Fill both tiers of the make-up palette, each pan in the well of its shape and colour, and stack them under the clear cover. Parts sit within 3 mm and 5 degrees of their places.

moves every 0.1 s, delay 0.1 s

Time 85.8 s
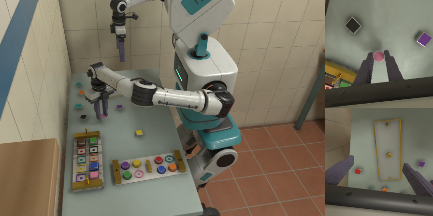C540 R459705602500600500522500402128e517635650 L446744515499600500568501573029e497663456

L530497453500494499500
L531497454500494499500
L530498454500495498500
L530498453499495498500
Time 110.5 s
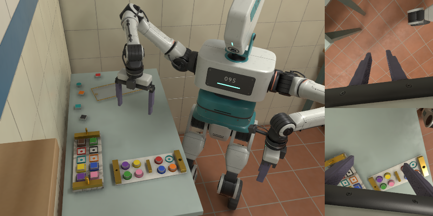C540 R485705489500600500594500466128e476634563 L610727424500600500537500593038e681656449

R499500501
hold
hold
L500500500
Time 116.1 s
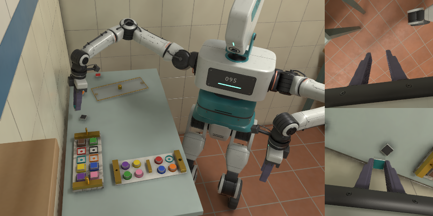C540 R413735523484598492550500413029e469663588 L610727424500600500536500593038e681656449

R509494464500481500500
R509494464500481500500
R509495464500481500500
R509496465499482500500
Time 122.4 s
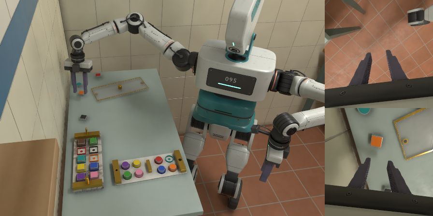C540 R408741566498598482599500488044e479659602 L610727424500600500536500593038e681656449

R495505524501502500500
R497504514
hold
R500501501
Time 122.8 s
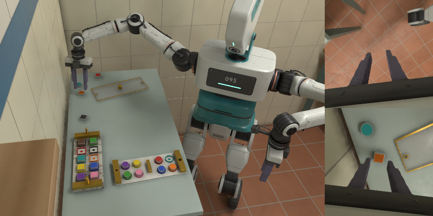C540 R406742573497598483599500486044e479660603 L610727424500600500536500593038e681656449

R500501500
hold
R500502500
R500509500
R500517501
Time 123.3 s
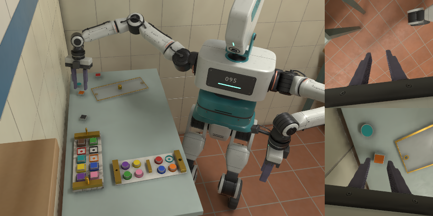C540 R406743573497598483599500486044e479660603 L610727424500600500536500593038e681656449

R500518501
R500513500
R500506500
hold
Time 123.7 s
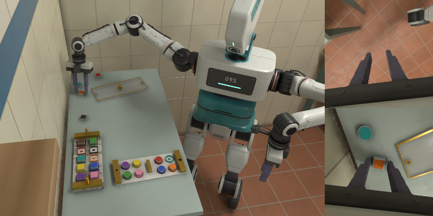C540 R406750574497598483599500486044e478662602 L610727424500600500536500593038e681656449

hold
R500500500500500500476
hold
R500501500
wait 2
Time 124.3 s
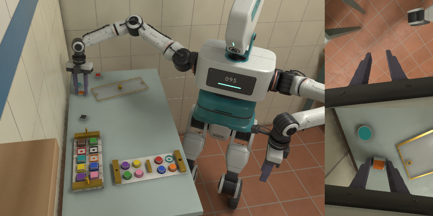C540 R406750574497598483599500486029e478662602 L610727424500600500536500593038e681656449

hold
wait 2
R501493497
R503485491
R508481477500498500500e502488497
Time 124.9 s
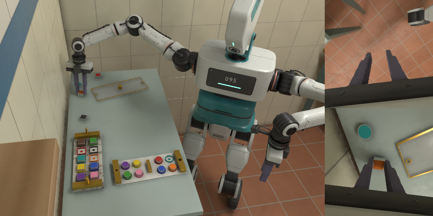C540 R407747572497598483599500486029e479661603 L610727424500600500536500593038e681656449

R513481461500496500500
R516483452500496500500
R517485450500496500500
R517487450499496499500
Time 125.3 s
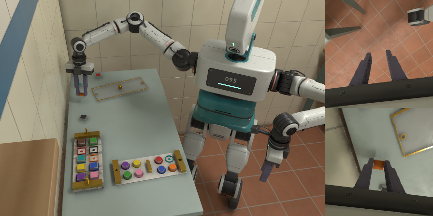C540 R413739553498599484600501492029e478657600 L610727424500600500536500593038e681656449

R517489449499496499500
R517489449499496500500
R517489449500495500500
R517490449500495500500
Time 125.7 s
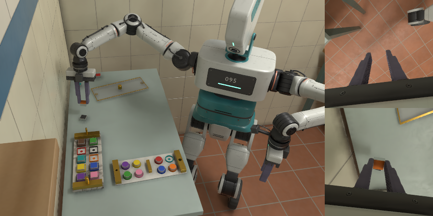C540 R420734530499599483600500498029e473659594 L610727424500600500536500593038e681656449

R517491449499496500500
R517491449499496500500e484521477
R517491450499496500500
R515493455499496500500
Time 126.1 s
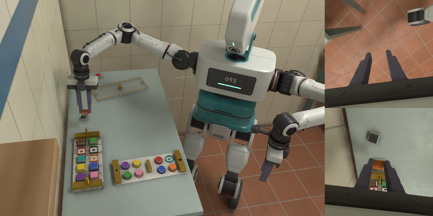C540 R427730508500599483600500505029e466669583 L610727424500600500536500593038e681656449

R512494461499497500500e484572458
R511494462499497499500e491566448
R515493454500496500500e496539441
R518494449500496501500e499515446
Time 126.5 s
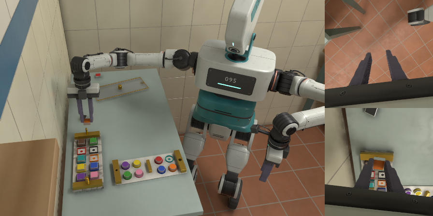C540 R432728490503598483600499510029e461694562 L610727424500600500536500593038e681656449

R518495447500496501500e501500452
R517499448499495500500e504498456
R516508450499496500500e507502459
R515518456499497501500
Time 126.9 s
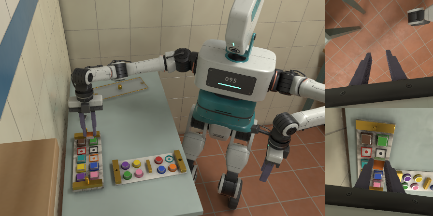C540 R440729467503599484599499516029e462695541 L610727424500600500536500593038e681656449

R509526472499497501500
R504530487
R501525496
R500515499
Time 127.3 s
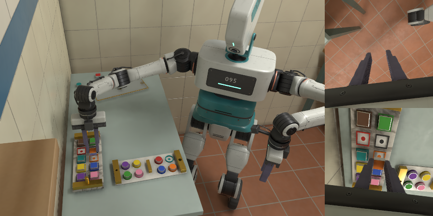C540 R442740459503599483598500519029e464699537 L610727424500600500536500593038e681656449

R500506500
R500502501
hold
hold
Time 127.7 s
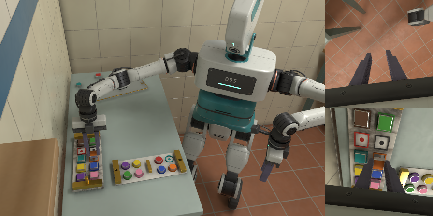C540 R442742459503598483598500519029e464700538 L610727424500600500536500593038e681656449

R500503500
R500507500
R500509500
R500508500
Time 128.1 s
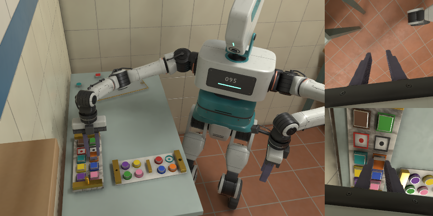C540 R442744459503598483598500519029e464701538 L610727424500600500536500593038e681656449

R500506500
R500505500
hold
hold
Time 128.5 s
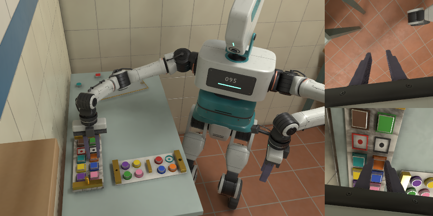C540 R442746459503598483598500519029e464702538 L610727424500600500536500593038e681656449

hold
R500500500500500500510
R500500500500500500509
hold
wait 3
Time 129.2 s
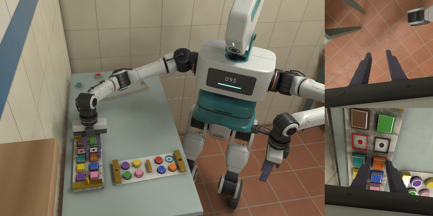C540 R442746459503598483598500519038e464702538 L610727424500600500536500593038e681656449

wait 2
R500492500
R499482501
R497469506500501500500
R494462515500502500506
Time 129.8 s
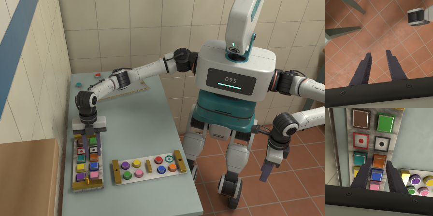C540 R442741459503598483598500518038e464699538 L610727424500600500536500593038e681656449

R488470530500504500500
R484484542500506499500
R481496548500508499500
R481502550500508500500
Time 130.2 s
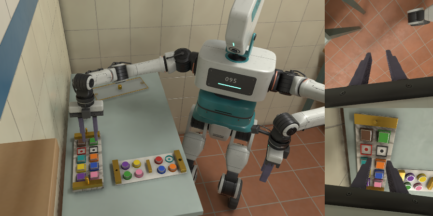C540 R436730474502598482599500511044e461695552 L610727424500600500536500593038e681656449

R481506550501508500500
R480508550501508499500
R481509549500507499500
R481509548500507500500
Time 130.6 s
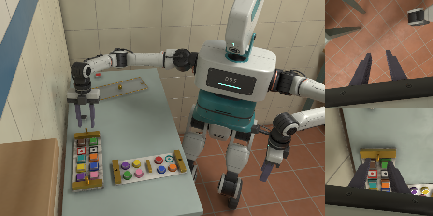C540 R428733496500598483600500499044e462683576 L610727424500600500536500593038e681656449

R482510548500508500500e514454537
R482511547500507500500e516465531
R484512541500506500500
R487513532500505500500
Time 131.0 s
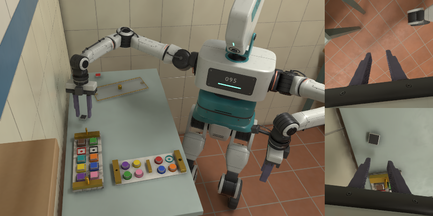C540 R421738517498598482599500488044e469667589 L610727424500600500536500593038e681656449

R492512519500503500500
R496509509501502500500
R499505503
hold
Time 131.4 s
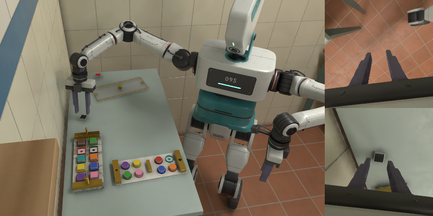C540 R418742524497598483599500483044e470665591 L610727424500600500536500593038e681656449

hold
hold
R501510500500499500500
R501518500
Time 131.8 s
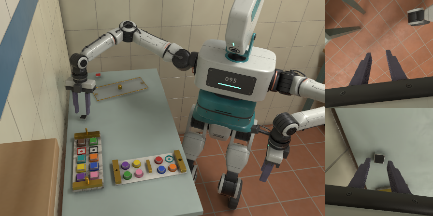C540 R418744524497599483599500484044e470665591 L610727424500600500536500593038e681656449

R501517500
R500512500
R500507500
hold
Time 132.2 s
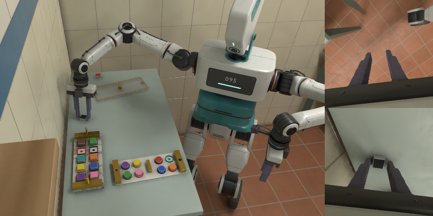C540 R419750524497599483599500484044e469666590 L610727424500600500536500593038e681656449

hold
R500499500499500501475
R500500500
R500500500500500500500
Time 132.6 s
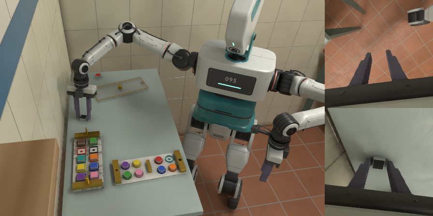C540 R419750524497598482599501484044e470666591 L610727424500600500536500593038e681656449

R500501500
hold
hold
hold
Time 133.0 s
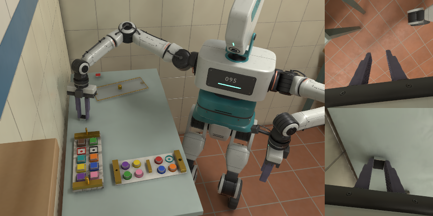C540 R419750524497598482599500484029e470666590 L610727424500600500536500593038e681656449

hold
R500492500
R501483498500499500500
R504473489500498500500
R509467479500496500500
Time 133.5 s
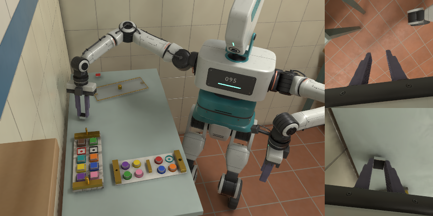C540 R419743522497598482599500486029e470666590 L610727424500600500536500593038e681656449

R513470468500494500500
R517476460500493500500
R519481456500492500500
R519483455500492500500
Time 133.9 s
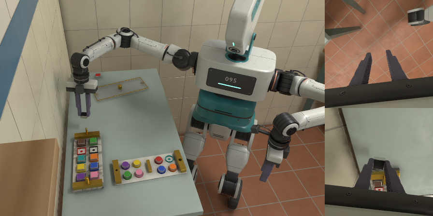C540 R426732506499598483600501496029e465675582 L610727424500600500536500593038e681656449

R519486454500492499500
R519488454500492499500
R520491453500491500500
R520496453499491501500e500509454
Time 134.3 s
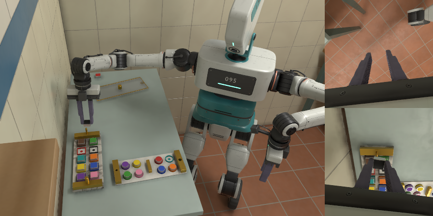C540 R434726486502598483600499509029e460693559 L610727424500600500536500593038e681656449

R517510458499492501500e502505468
R514523467499494500500e503509478
R509531480
R503530492500499500500
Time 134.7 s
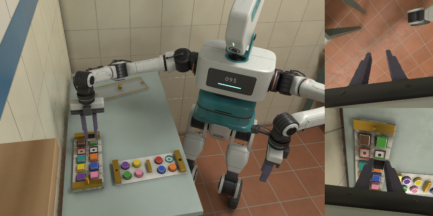C540 R440734471503598483598500517029e461697548 L610727424500600500536500593038e681656449

R501522498
R500514500
R500507500
R500502500
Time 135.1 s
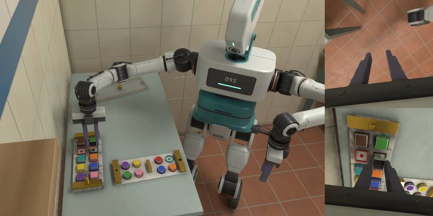C540 R440741471503598483598500518029e462699549 L610727424500600500536500593038e681656449

hold
hold
R500504500500499500500
R501508500
R501510500
